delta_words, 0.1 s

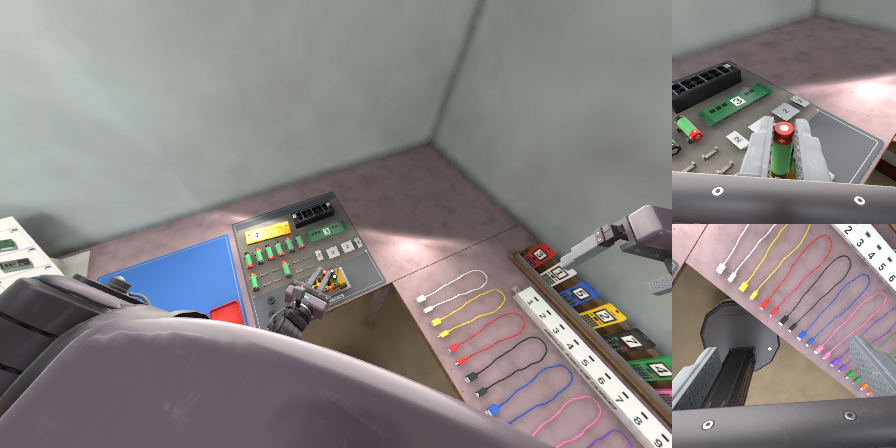R 429 353 157, 0 100 0, 94 0 -34, 110. L -38 662 294, 39 30 87, 90 7 -43, 17. Base. Head 20 54. Camera 1609, 0 81 58, 100 0 0

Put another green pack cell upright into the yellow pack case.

R right 1 L right 11 down 23 away 3 ccw 4 tipright 4 close 6 B500500500
